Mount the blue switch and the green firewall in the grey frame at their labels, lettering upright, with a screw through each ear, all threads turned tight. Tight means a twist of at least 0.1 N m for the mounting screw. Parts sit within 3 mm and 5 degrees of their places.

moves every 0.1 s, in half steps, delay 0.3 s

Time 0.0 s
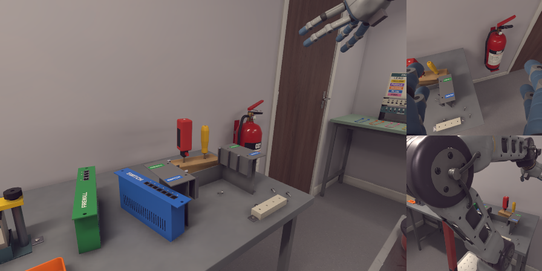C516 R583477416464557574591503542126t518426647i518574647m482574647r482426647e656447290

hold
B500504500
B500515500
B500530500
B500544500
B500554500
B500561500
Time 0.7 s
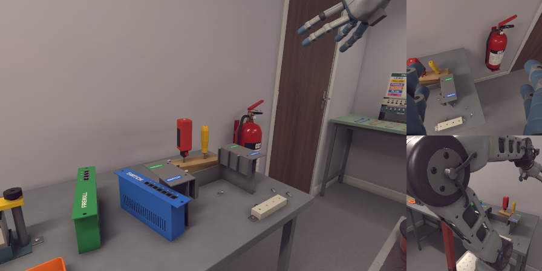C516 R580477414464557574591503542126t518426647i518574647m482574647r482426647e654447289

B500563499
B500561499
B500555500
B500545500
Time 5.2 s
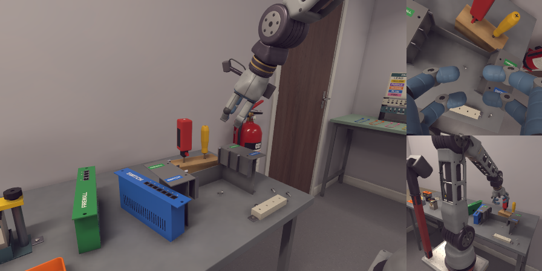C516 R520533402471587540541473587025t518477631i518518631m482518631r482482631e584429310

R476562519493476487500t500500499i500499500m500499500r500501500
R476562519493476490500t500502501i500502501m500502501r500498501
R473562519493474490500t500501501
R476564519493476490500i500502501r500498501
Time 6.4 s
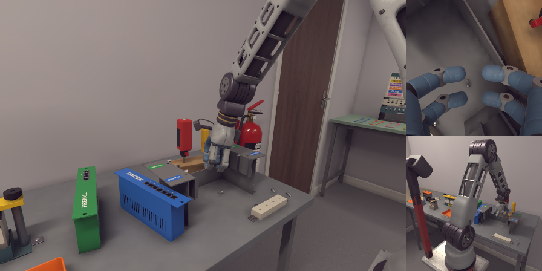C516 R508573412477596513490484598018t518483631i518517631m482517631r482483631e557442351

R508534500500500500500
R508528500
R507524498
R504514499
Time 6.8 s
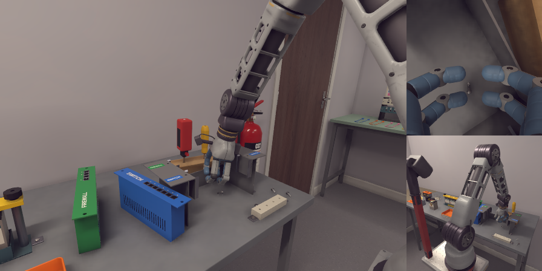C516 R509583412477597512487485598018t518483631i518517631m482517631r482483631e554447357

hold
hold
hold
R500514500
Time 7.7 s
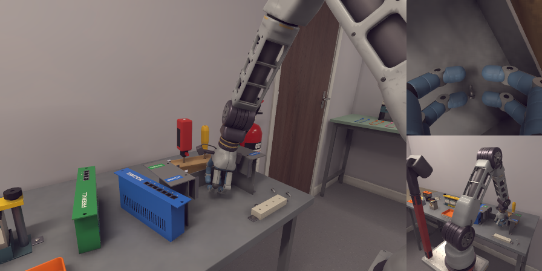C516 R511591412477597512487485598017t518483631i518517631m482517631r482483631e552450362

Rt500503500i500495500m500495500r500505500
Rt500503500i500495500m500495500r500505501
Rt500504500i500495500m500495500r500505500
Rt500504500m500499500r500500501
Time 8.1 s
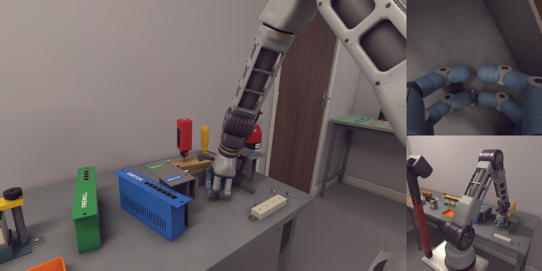C516 R511595412478597512487485598006t518489631i518511631m482511631r482490630e550453365

Rt500500499i500499499m500498499r500501499
Rt500500498i500497497m500496497r500504497
Rr500504498
Rt500502499i500496498m500495497r500505498
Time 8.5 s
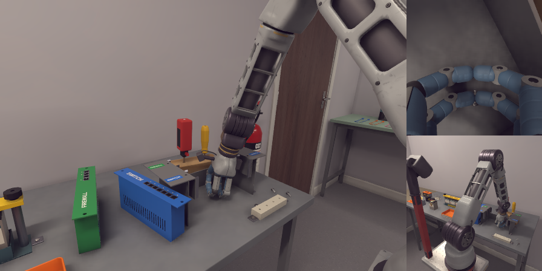C516 R511595412478597512487485598000t518493631i518506632m482508632r482493631e550453365

R500500500t500501500i500498499m500496498r500504499
R497490500i500498499r500504498
R494482500
R494476500
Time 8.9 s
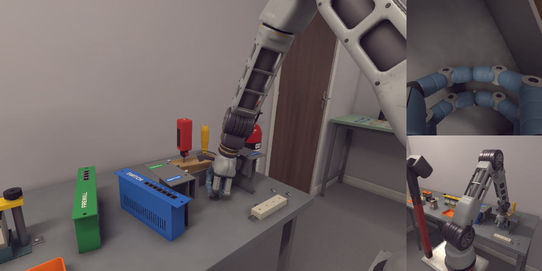C516 R511595412478597512487485598000t518492630i518505630m482508631r482493631e550453365

R496478501
R497486500
R497496500
hold
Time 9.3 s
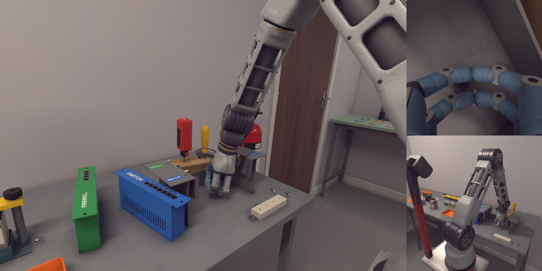C516 R510592412478597512487485598000t518492630i518505630m482508631r482493631e551451363

hold
R496478501
R490452504
R487420510499498499500
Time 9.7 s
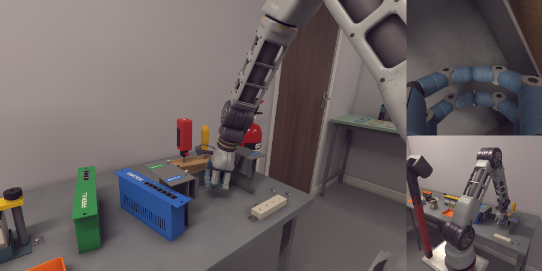C516 R510590412477597512487485598000t518492630i518505630m482508631r482493631e551450362

R490404519499496499500
R499390533497490497500
R509390545497486497500
R518396553496484496500
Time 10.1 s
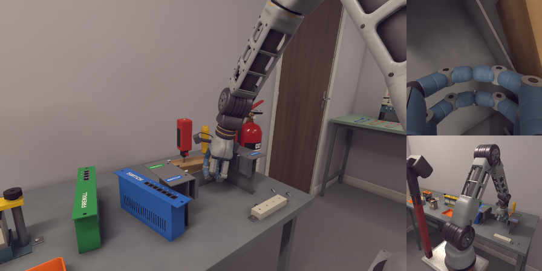C516 R508579414478597511486486598000t518492630i518505630m482508631r482493631e554447357

R525406558494482497500
R531418566494480497500
R537426574494478497500
R545450588493474496500
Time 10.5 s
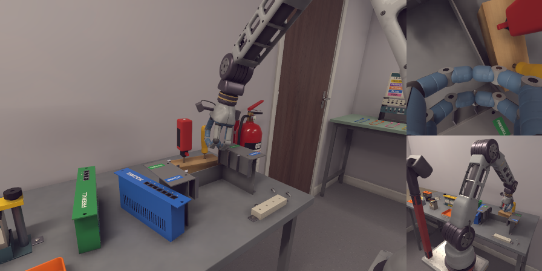C516 R510557423479598506476488596000t518492630i518505630m482508631r482493631e561442351

R553478601493470496500
R551522602491472497500
R547558593491474497500
R541586581493476499500
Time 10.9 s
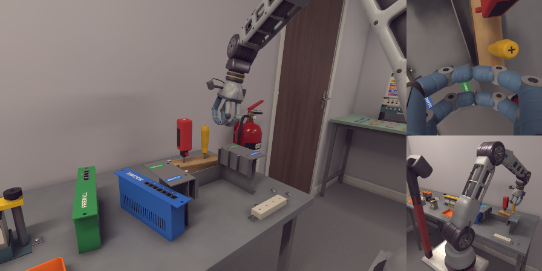C516 R518544439480598498459494591000t518492630i518505630m482508631r482493631e564444358

R532598570496480499500
R522604552497484500500
R511606535497488500500
R499602513
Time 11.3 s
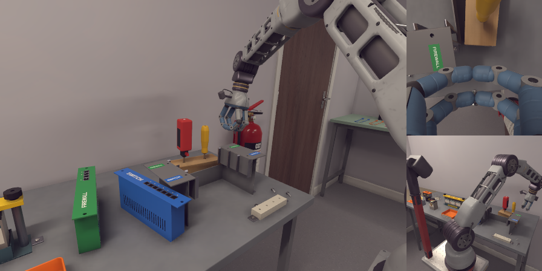C516 R528556458483598489443499582000t518492630i518505630m482508631r482493631e564458378

R486598497500498500500
R483584489
R486570489
R488554489
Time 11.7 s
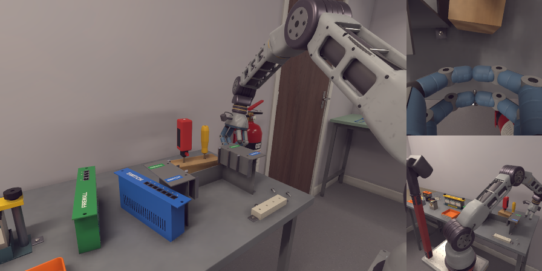C516 R529578463484598485438501578000t518492630i518505630m482508631r482493631e563473391

R491542492
R496528496
R499518499
R499510501
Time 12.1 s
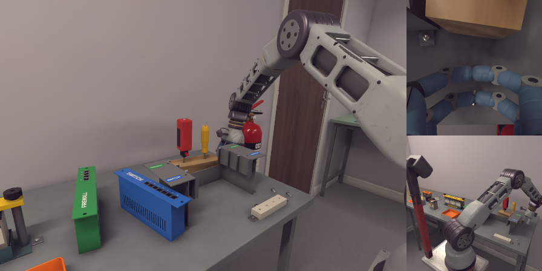C516 R526591461484598486438501578000t518492630i518505630m482508631r482493631e560478394

R500508500
R500502500
hold
hold
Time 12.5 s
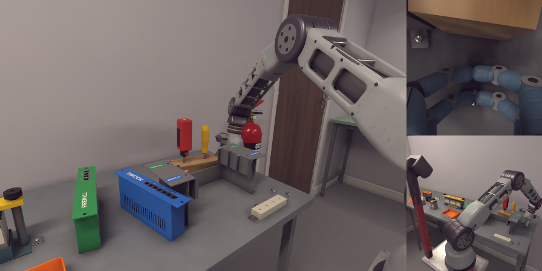C516 R526595461484598486438501578000t518492630i518505630m482508631r482493631e559480395

Rt500500499i500499499m500497498r500502498
Rt500495500i500505500m500503499r500496499
Rt500490502i500512501m500509500r500490500
Rt500489501i500513501m500511500r500488500
hold
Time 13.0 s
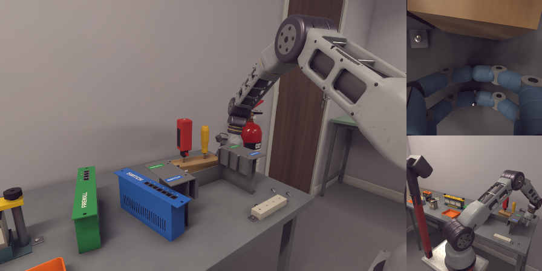C516 R526595461484598486438501578000t518492630i518505630m482508631r482493631e559480395

Rt500497499i500505500m500505500
hold
hold
hold
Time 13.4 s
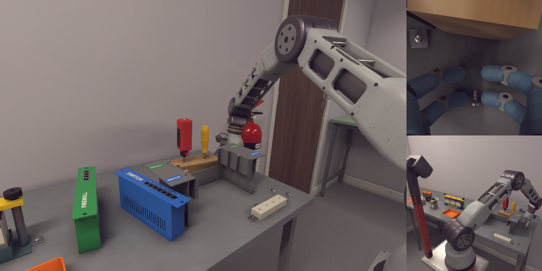C516 R526595461484598486438501578020t518481631i518517631m482517631r482482630e559480395

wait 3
R503486503
R504474504
R507464507
R507468504
R506476503
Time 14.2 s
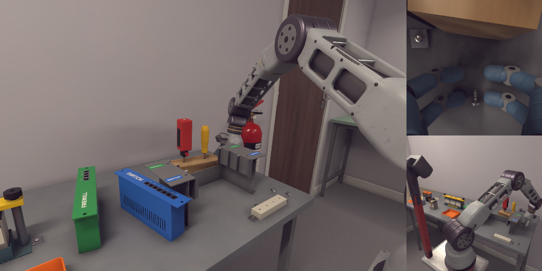C516 R526594461484598486437501578023t518480630i518519631m482520631r482480630e559480395

hold
hold
hold
hold
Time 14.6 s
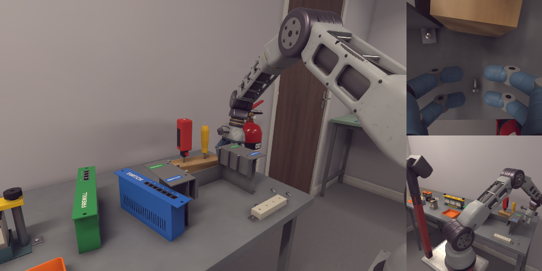C516 R527588462484598486438501578023t518480630i518519631m482520631r482480630e560477393

Ri500501500
Rt500494506i500507506m500506506r500494506
Rt500479515i500523515m500523515r500477516
Rt500459517i500542517m500542517r500458517
Rt500455509i500546509m500547509r500453509
Rt500468502
Rt500483498i500517498m500517498
